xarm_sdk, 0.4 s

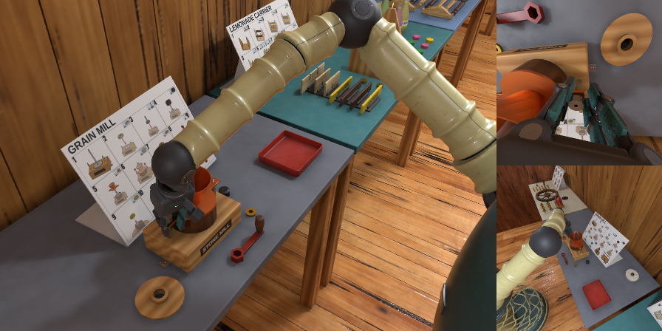R 803 -8 145, 24 -18 -95, 61 79 0, 25. Base. Camera 397 615 903, 25 -73 -63, -95 -33 0
arm.set_servo_cartesian([803.5, -8.3, 144.5, 179.8, 17.8, 142.4])
arm.set_gripper_position(190)
base.move(0.0, 0.0, 0.0)

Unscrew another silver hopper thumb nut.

arm.set_servo_cartesian([812.9, -2.1, 145.2, 180.3, 17.5, 111.9])
arm.set_gripper_position(304)
base.move(-0.1, 0.0, 0.0)
